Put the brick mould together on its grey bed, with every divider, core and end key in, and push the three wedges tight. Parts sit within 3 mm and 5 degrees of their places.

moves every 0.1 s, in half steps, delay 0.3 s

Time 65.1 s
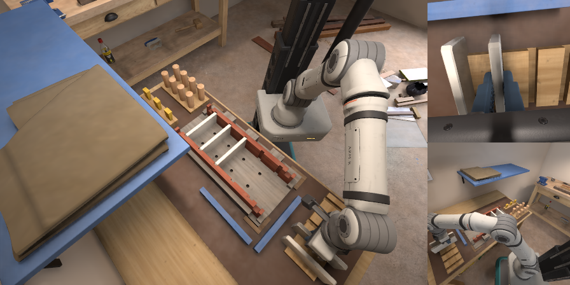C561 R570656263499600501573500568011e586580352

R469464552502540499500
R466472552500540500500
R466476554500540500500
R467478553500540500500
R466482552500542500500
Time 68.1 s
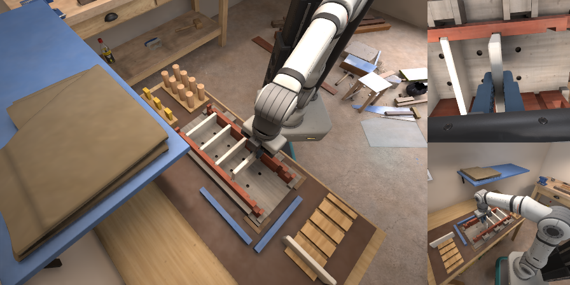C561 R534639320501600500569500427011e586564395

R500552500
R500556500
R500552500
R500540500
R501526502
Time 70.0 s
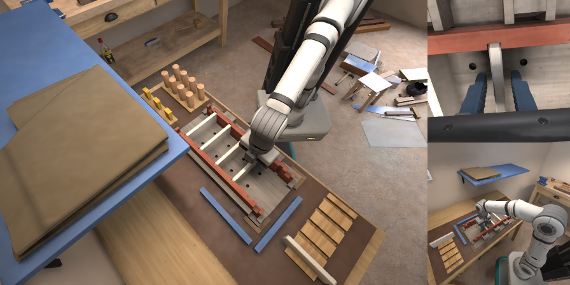C561 R534656320501600501569500427029e584565391

R500470500
R504452495500496500500
R509446480500486500500
R516456464500476500500
R519474451500466500500
R524488445500462500500
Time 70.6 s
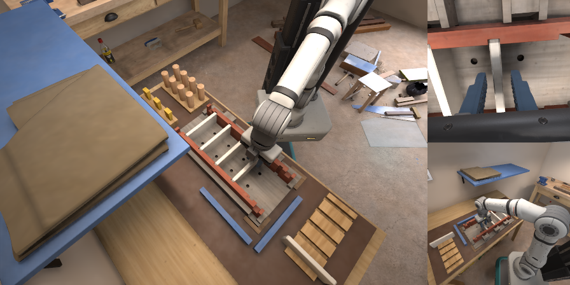C561 R535649320501600501570500429030e585564393

R525494442500460500500
R524498440500460500500
R524498440498458501500
R526500439498458501500
R525500442500460500500
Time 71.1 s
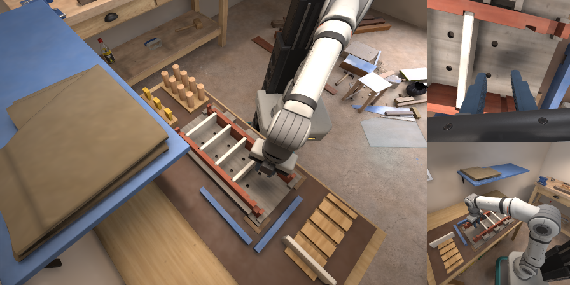C561 R540644307500600501589500454030e584566387

R524502440500460500500
R524504440500460500500
R525504442499460498500
R525506442499460498500
R525506442498460501500
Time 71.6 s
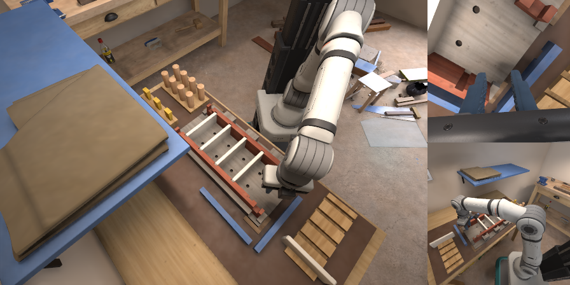C561 R546644291500600501599500488030e582569376

R525506442498460501500
R525506442500460500500
R524508440500460500500
R526510439500460500500
R524510440498460501500
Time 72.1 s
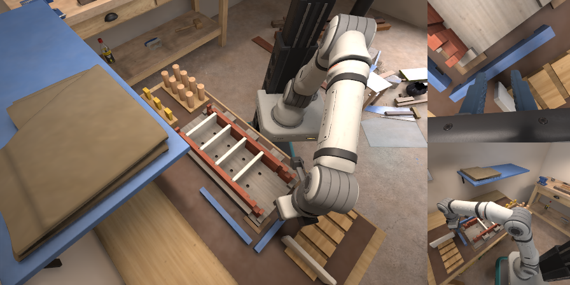C561 R552645276500600500597500524030e581573365

R523512443498460501500
R524514445500460500500
R520522450500466500500
R514538463499476498500
R508546479497486499500
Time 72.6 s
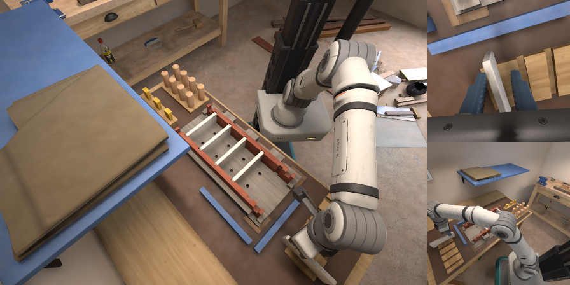C561 R558648261499600500583500556030e581580352

R504544491
R501532497500498500500
R501516502
hold
hold
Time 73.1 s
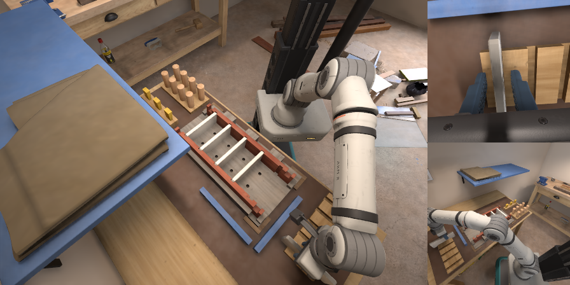C561 R561658254500600500573500569030e581586344

hold
R500500500500500500470
hold
hold
hold
hold
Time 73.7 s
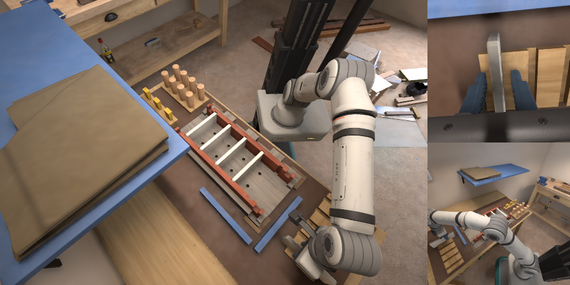C561 R561659254500600500573500569030e581586344

hold
R498490501
R499466503
R498446508500506500500
R495442522500520500500
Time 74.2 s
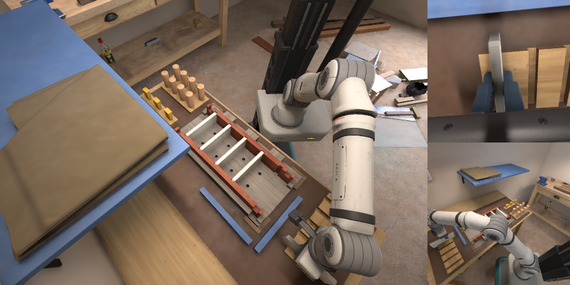C561 R561659254500600500573500569011e581586344

R490452537500532500500
R486464546500538500500
R486470546500540500500
R486476546500540500500
R487480548500540500500
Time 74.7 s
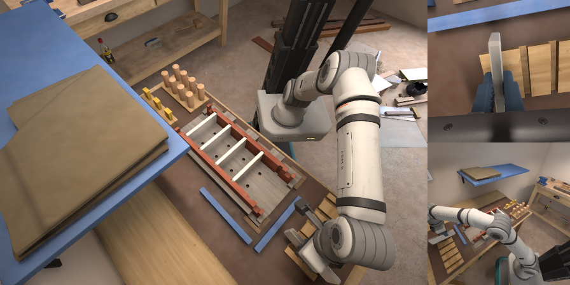C561 R560648258500600500580500559011e581583349

R486482549500540500500
R486482546500542500500
R486484546500542500500
R487486548500540500500
R486488549499540498500
